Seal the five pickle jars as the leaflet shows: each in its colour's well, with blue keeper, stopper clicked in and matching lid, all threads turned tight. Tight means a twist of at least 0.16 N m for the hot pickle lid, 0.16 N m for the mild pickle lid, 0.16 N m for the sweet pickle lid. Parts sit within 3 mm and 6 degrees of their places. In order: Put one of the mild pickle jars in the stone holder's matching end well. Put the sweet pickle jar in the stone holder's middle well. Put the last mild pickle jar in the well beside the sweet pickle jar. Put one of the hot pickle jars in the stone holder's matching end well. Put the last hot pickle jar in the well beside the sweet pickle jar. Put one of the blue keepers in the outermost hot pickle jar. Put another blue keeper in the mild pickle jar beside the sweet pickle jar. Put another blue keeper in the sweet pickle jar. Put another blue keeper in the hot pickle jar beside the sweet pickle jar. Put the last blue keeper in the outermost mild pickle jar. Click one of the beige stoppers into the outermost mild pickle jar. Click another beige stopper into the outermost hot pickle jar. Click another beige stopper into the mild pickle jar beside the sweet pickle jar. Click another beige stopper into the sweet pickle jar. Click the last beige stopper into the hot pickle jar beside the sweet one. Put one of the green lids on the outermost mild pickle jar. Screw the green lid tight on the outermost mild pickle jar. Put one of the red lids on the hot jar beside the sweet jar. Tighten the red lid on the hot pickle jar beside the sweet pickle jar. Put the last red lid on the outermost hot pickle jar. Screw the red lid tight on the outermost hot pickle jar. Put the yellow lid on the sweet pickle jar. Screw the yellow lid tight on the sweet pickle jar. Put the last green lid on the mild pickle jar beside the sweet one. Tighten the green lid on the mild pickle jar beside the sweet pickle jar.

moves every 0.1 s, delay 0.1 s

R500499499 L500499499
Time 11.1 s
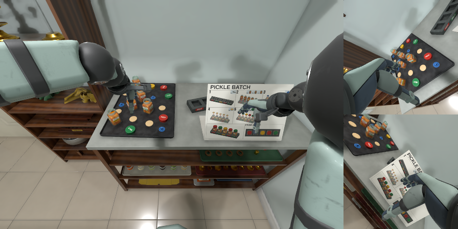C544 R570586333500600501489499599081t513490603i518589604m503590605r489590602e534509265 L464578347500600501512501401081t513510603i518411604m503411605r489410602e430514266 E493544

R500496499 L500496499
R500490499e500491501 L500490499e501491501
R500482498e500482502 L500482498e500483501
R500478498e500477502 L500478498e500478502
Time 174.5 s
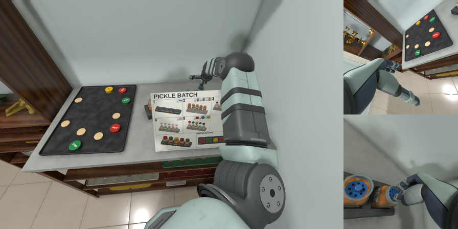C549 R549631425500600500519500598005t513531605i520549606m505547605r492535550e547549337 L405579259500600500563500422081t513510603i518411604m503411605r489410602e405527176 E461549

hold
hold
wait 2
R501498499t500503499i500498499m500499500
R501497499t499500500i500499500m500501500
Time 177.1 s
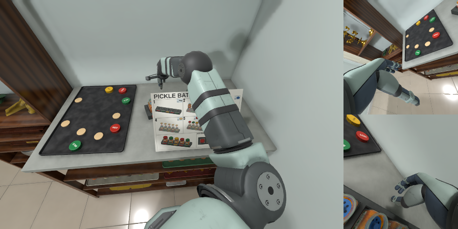C549 R482623418500600500480500598015t513525605i520553606m505553605r492534555e516547332 L405579259500600500563500422081t513510603i518411604m503411605r489410602e405527176 E461549

R449504476501491501500
R451505474500491501500
R453506471500490500500
R454507468500490500500
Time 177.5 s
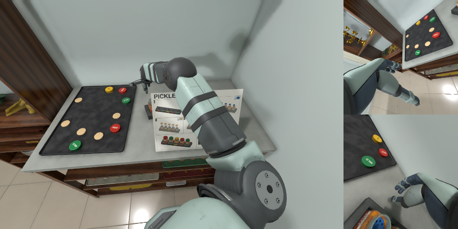C549 R460625408500600500467500594015t513525605i520553606m505553605r492534555e506550329 L405579259500600501563500422081t513510603i518411604m503411605r489410602e406527176 E461549

R456508464500490500500
R459509462500490500500
R462510460500490500500
R463510458500491501500
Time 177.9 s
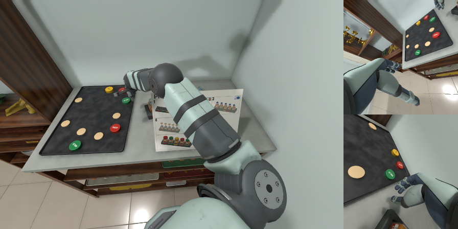C549 R441629394501600500453500588015t513525605i520553606m505553605r492534555e497550323 L405579259500600501563500422081t513510603i518411604m503411605r489410602e406527176 E461549

R465510457500491501500
R465510456500490500500
R466510457500490500500
R466511456500490500500
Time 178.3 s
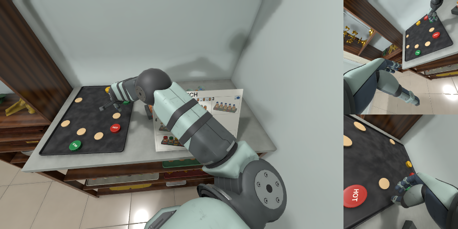C549 R426633377500600500442500581015t513525605i520553606m505553605r492534555e490551317 L405579259500600501563500422081t513510603i518411604m503411605r489410602e406527176 E461549

R467511456500491500500
R467511457500491501500
R470510461500491501500
R474508467500492500500e489516490
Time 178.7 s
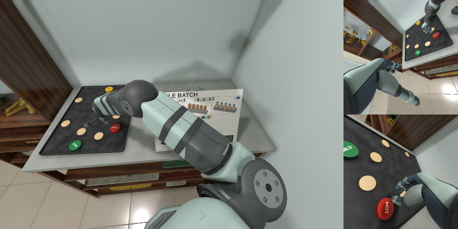C549 R411638359500600500431500572015t513525605i520553606m505553605r492534555e482554309 L405579259500600501563500422081t513510603i518411604m503411605r489410602e406527176 E461549

R481506474500494500500e492515495
R488504483500496500500
R495501492
R499500497
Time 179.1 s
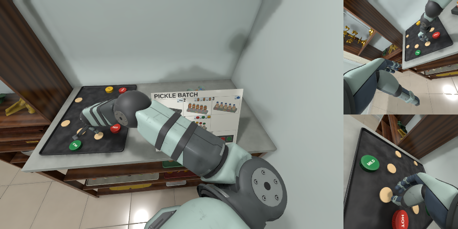C549 R402641348500600501425500566015t513525605i520553606m505553605r492534555e478558306 L405579259500600501563500422081t513510603i518411604m503411605r489410602e406527176 E461549

hold
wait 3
R502499500
R503499501
hold
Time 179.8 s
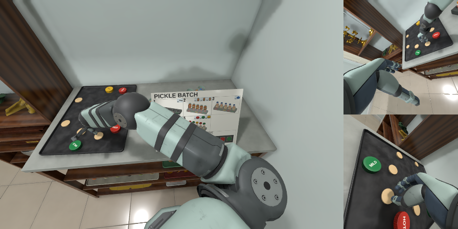C549 R401641348500600500424500565015t513525605i520553606m505553605r492534555e478559305 L405579259500600501563500422081t513510603i518411604m503411605r489410602e406527176 E461549

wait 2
R502501499t500498500i500502500m500503501
R502502499t500494500i500506500m500506501
R502503499t500491500i500509500m500509500
R501502500t500489500i500511500m500511500
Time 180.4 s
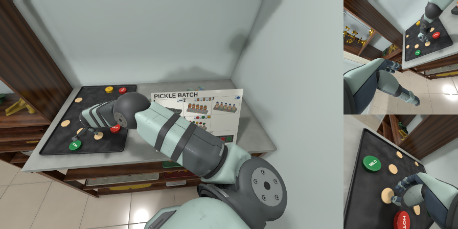C549 R402642348500600500424500565020t513523605i520555606m505555606r492534555e478559306 L405579259500600501563500422081t513510603i518411604m503411605r489410602e406527176 E461549

R501502500t500489500i500511500m500511500
R502502500t500489500i500511500m500512500
R502502499t500490500i500510500m500510500
R502502500
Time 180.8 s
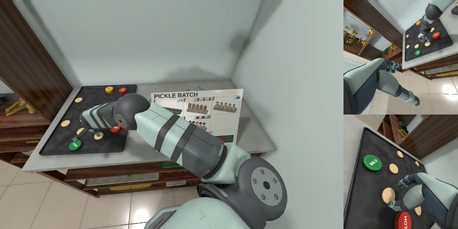C549 R401643348500600500424500565046t512510605i520569606m506569606r492534555e478560306 L405579259500600501563500422081t513510603i518411604m503411605r489410602e406527176 E461549

R502502500
R502502500
R502503499
R501502499
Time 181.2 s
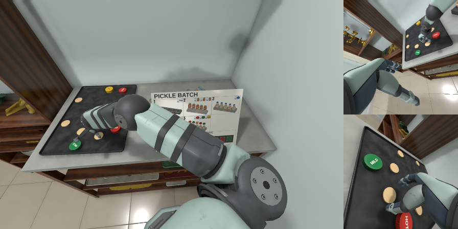C549 R402644348500600500424500565059t512504605i520575606m506575606r492534555e478561306 L405579259500600501563500422081t513510603i518411604m503411605r489410602e406527176 E461549

R501502500
R502504501
R501511504
R500517507
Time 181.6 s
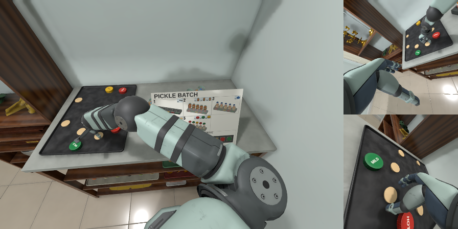C549 R402646348501600500424500565059t512503605i520575606m506575606r492534555e478562306 L405579259500600501563500422081t513510603i518411604m503411605r489410602e406527176 E461549

R500520506
R501516503
R501509500
R501503499
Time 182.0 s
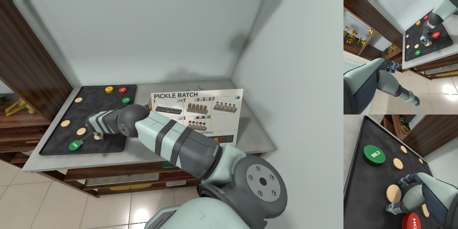C549 R401653350501600500424500565059t512503605i520575606m506575606r492534555e477571306 L405579259500600501563500422081t513510603i518411604m503411605r489410602e406527176 E461549

hold
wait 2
Rt500501500i500499500m500497500
Rt500503500i500497500m500495500
hold
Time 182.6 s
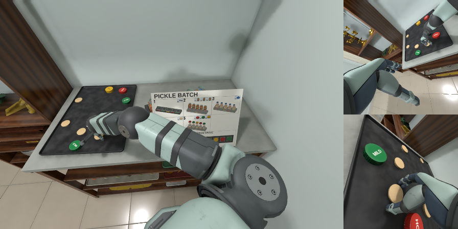C549 R401654350500600501424500565058t512504605i520575606m506574606r492534555e477572306 L405579259500600501563500422081t513510603i518411604m503411605r489410602e406527176 E461549

Rt500503500i500497500m500495500
R502499500t500503500i500497500m500495500
Ri500497500m500494500
Rt500503500i500496500m500494500
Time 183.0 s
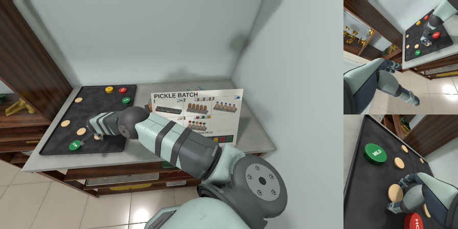C549 R401654350500600501424500565049t513507605i520571606m506567606r492534555e477572306 L405579259500600501563500422081t513510603i518411604m503411605r489410602e406527176 E461549

Rt500503500m500494500
Ri500496500m500494500
Rt500498500i500495500m500500499
Ri500495499
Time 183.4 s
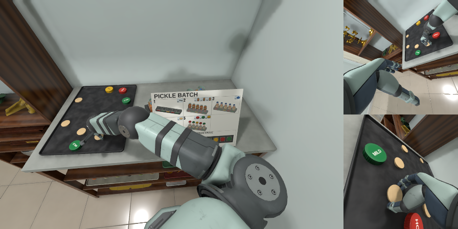C549 R401654350500600501424500565044t513508605i520567606m506563606r492534555e477572306 L405579259500600501563500422081t513510603i518411604m503411605r489410602e406527176 E461549

Ri500494499
Ri500494500
Rt500504500i500499500m500498500
Rt501509500i500499500m500496500r500500498
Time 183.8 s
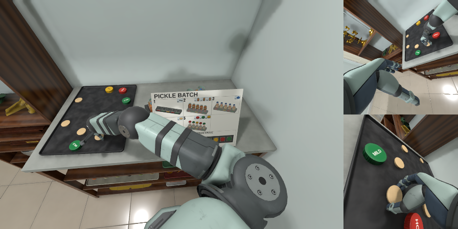C549 R401654350500600501424500565045t512505605i520561606m506564605r492534555e477572306 L405579259500600501563500422081t513510603i518411604m503411605r489410602e406527176 E461549

hold
R502496499i500496499m500497499r500500497
R502489499t500507499i499495499m500496499
R505481504500501501500r500500498
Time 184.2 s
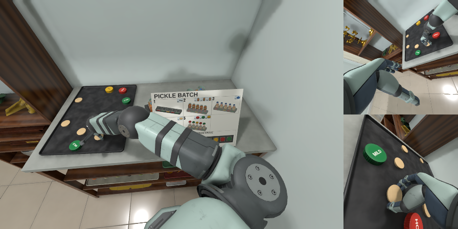C549 R401654350501600500424500565042t513508605i520563605m506562605r492534553e477571306 L405579259500600501563500422081t513510603i518411604m503411605r489410602e406527176 E461549

R510475510500502501500r500500498
R519474520500504500500
R528476531500506500500t501508500r500501498
R534479538499507500500
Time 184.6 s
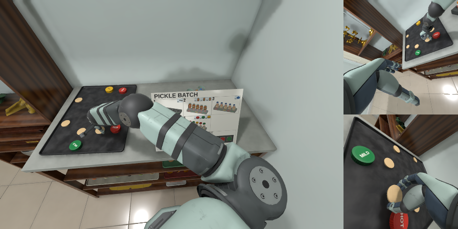C549 R406644356500600501427500568042t512508604i520562605m506561605r492534550e479562309 L405579259500600501563500422081t513510603i518411604m503411605r489410602e406527176 E461549

R535480540499508500500
R536480540500508500500
R536480540500508500500r500501499
R536479540500508500500
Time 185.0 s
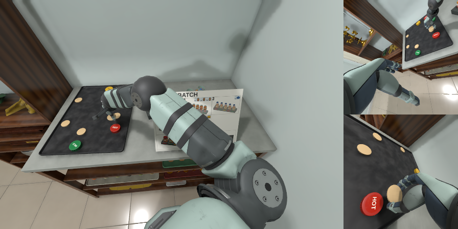C549 R420636372500600500435500576042t513508605i520562605m506561605r492535549e487555316 L405579259500600501563500422081t513510603i518411604m503411605r489410602e406527176 E461549

R536480541500508499500
R536480541500508499500
R537481540500509500500
R539481539501509500500
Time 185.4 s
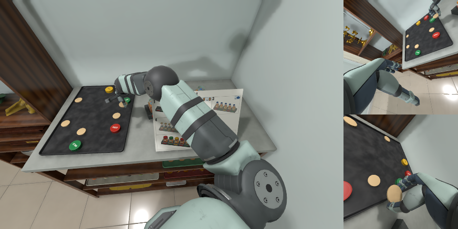C549 R435628389501600500445501583042t513508605i520562605m506561605r492536548e495551322 L405579259500600501563500422081t513510603i518411604m503411605r489410602e406527176 E461549

R540481537501508500500
R543482534500508500500
R545484532500508500500
R548486530500508500500
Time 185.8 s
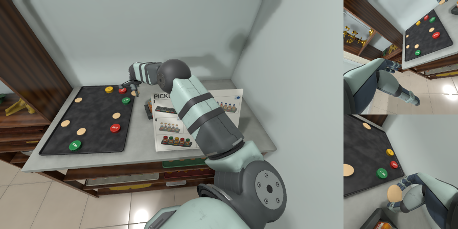C549 R451621405500600500455500589042t513508605i520562605m506561605r492536548e503549327 L405579259500600501563500422081t513510603i518411604m503411605r489410602e406527176 E461549

R549487527500508500500
R550489524500509500500
R552491520500509500500
R553492517501508500500
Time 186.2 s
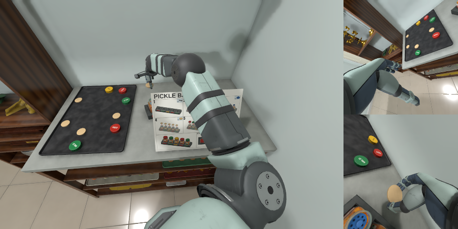C549 R471616416500600500466500594042t513508605i520562605m506561605r492536548e512547331 L405579259500600501563500422081t513510603i518411604m503411605r489410602e406527176 E461549

R556493514501508500500
R556495511500508500500
R556497508500508500500
R556498506500508500500
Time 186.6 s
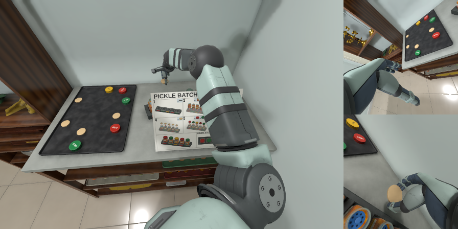C549 R494614422500600500478500597042t513508605i520562605m506561605r492536548e524543333 L405579259500600501563500422081t513510603i518411604m503411605r489410602e405527176 E461549

R556498504500508500500
R557498504500508500500t499508500i500496500
R557499504500508499500
R557499504500509499500
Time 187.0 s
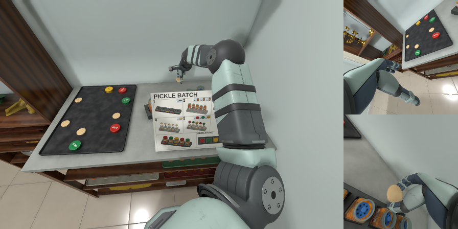C549 R518614424500600500489500599042t512508605i520563605m506561605r492536548e536540334 L405579259500600501563500422081t513510603i518411604m503411605r489410602e405527176 E461549

R556499503500508500500t500507499
R553499503500508500500t501508499
R549499503500507500500
R539499502500506500500t501505500i500497499m500497499
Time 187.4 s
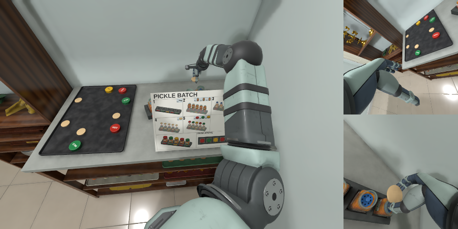C549 R540614426500600500501500600041t512508604i520562606m506562605r492536548e546541333 L405579259500600501563500422081t513510603i518411604m503411605r489410602e405527176 E461549

R528499501500504500500r500500501
R516499500
R506498499501501499500t501506500
Rt501507500i499497500
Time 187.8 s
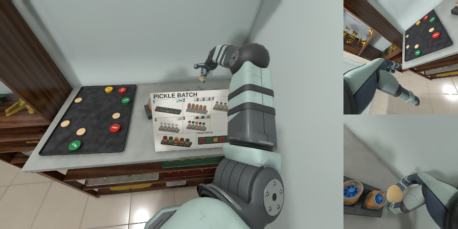C549 R551614427500600500505500600042t512507604i520562605m506561605r492536549e551542333 L405579259500600500563500422081t513510603i518411604m503411605r489410602e405527176 E461549

Rt501508500
Ri499496500
Rt501507500r500500499
R500499498500500501500t501505500i500497499
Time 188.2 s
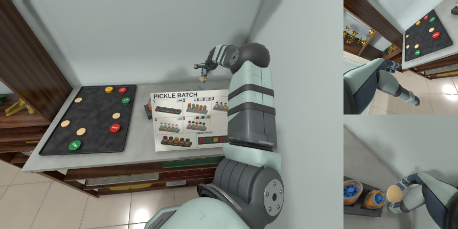C549 R551614426501600500506500600042t513508604i520562606m506561605r492536549e551542333 L405579259500600500563500422081t513510603i518411604m503411605r489410602e405527176 E461549

R499498498r500499500
Rt500506500
R499498498t500507500r500500501
Ri499496500
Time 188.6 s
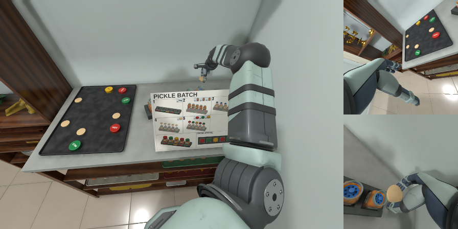C549 R550614426500600500506500600042t513507605i520562605m506561605r492535549e552542333 L405579259500600500563500422081t513510603i518411604m503411605r489410602e405527176 E461549

Rt500508500r500501500
R500500498r500500499
R500505499r500500499
R500512499
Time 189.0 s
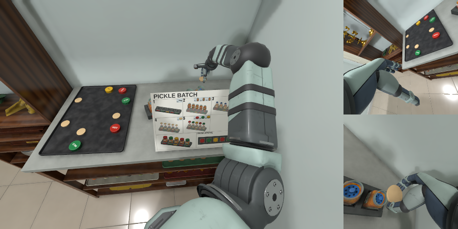C549 R550614426500600500506500600042t513508605i520562606m506561605r492535549e552542333 L405579259500600500563500422081t513510603i518411604m503411605r489410602e405527176 E461549

R499520499
R499524499
R500521500
R500516499
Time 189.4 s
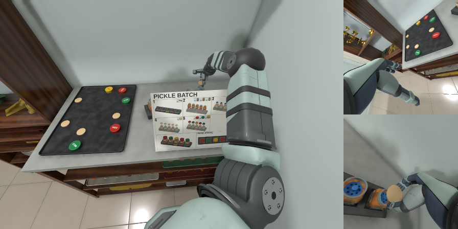C549 R550623426500600500506500600042t513508605i520562606m506561605r492535549e551546335 L405579259500600500563500422081t513510603i518411604m503411605r489410602e405527176 E461549

R500509499
R500504498
R500500498
hold
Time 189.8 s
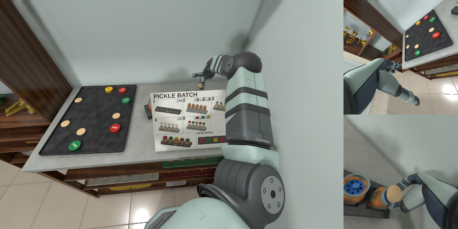C549 R550627427500600500506500600042t513508605i520562606m506561605r492535549e551549336 L405579259500600500563500422081t513510603i518411604m503411605r489410602e405527176 E461549

hold
hold
R500502499
R500506499
R500509499
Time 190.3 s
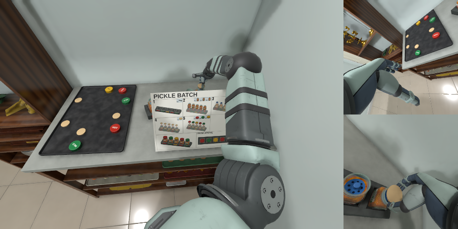C549 R550628427500600500506500600042t513508605i520562606m506561605r492535549e551549336 L405579259500600501563500422081t513510603i518411604m503411605r489410602e405527176 E461549

R500508499
hold
hold
hold
hold
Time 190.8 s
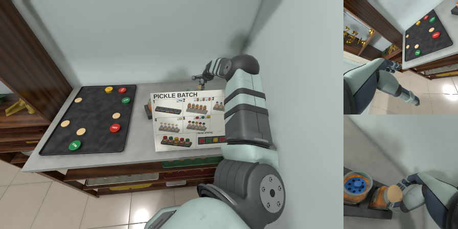C549 R550630427500600500506500600042t513508605i520562606m506561605r492535549e551551337 L405579259500600501563500422081t513510603i518411604m503411605r489410602e405527176 E461549

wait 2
R500500499t500504500i500498500m500498500
R500501499t500499500i500499500m500499500
R500499498i500501500m500501500
R500498498
R500495499t500499500i500502500m500502500
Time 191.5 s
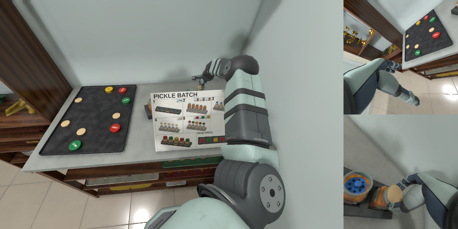C549 R550630427500600500506500600044t513506605i520563606m506562605r492535549e551551337 L405579259500600501563500422081t513510603i518411604m503411605r489410602e405527176 E461549

R500493498
R499488496t500497500i500503500m500503500e503494498
R497485494t500498500i500504500m500504500r500499502e503490496
R498488495t500499500i500506500m500506500r500499504
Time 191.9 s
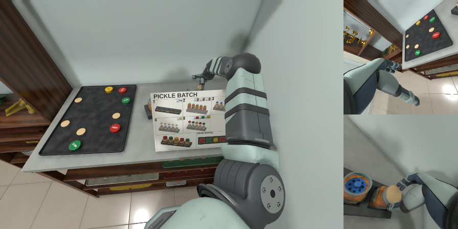C549 R550628426500600500506500600047t513505605i520565606m506564605r492535549e552549336 L405579259500600500563500422081t513510603i518411604m503411605r489410602e405527176 E461549

Rt500502500r500499505
Rr500499504
Rt500503500r500500503
Rt500501500i500500499m500498500r500500502
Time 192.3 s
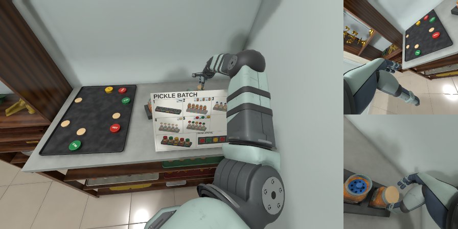C549 R549626425500600500506500600052t513505605i520571606m506570605r492534553e552547336 L405579259500600501563500422081t513510603i518411604m503411605r489410602e405527176 E461549

Rt500504500i500496500m500495500
Rt500507500i500493500m500491500
Rt500510500i500490500m500489500
Rt500511500i500489500m500490500
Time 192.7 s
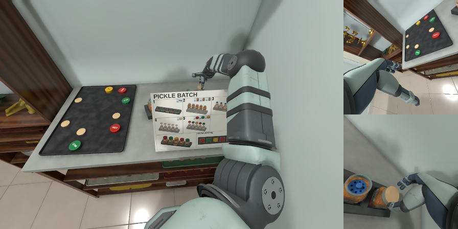C549 R549626425500600500506500600044t513509605i520567606m506565605r492534555e552547335 L405579259500600500563500422081t513510603i518411604m503411605r489410602e405527176 E461549

Rt500511500i500495500m500495500
Rt500504500i500495500m500497500
Rt500504500i500497500
Rt500503499m500498499
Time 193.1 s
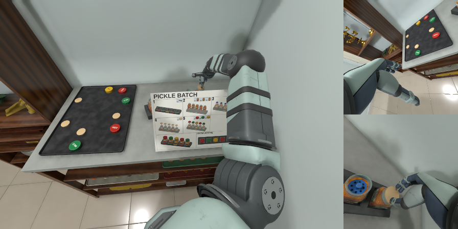C549 R549626425500600500506500600024t513521605i520558606m506556605r492534555e552547335 L405579259500600500563500422081t513510603i518411604m503411605r489410602e405527176 E461549

Rt500509498i499495499m499496499r500500499
Rt500501500i500499500m499500500r500500501
R500503498m500501501r500500501
R500508498t500497501
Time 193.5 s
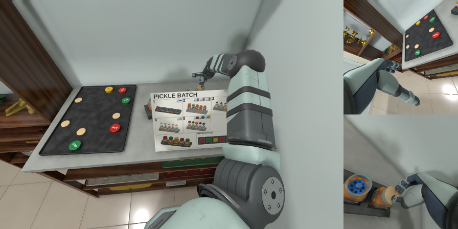C549 R549626425500600500506500600015t513526604i519554605m505553604r492534555e552547335 L405579259500600500563500422081t513510603i518411604m503411605r489410602e405527176 E461549

R500510499
R500509499r500500499
R500512498i500501500
R500516498m500501500
